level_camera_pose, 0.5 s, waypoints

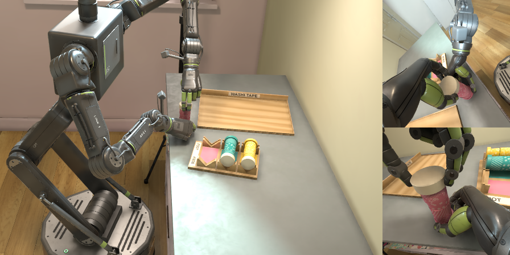R 33 1068 1570, 10 70 71, 99 -1 -14, 30, tips 20 13 125, 15 72 124, 6 45 63, -10 43 56, -22 42 51. L 31 954 1573, 0 100 -1, -3 1 100, 42, tips 21 -17 124, 23 -75 125, 5 -73 125, -10 -43 56, -22 -42 51. Base. Camera 1081, 3 56 83, 100 -5 0
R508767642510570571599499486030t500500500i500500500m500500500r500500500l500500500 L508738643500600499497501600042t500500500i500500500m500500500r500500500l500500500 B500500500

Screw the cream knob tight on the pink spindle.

R508767642509569572599500488032t500498500i500502500r500499500 L508739643500600499499501600044t500502500i500498500m500498500r500500501
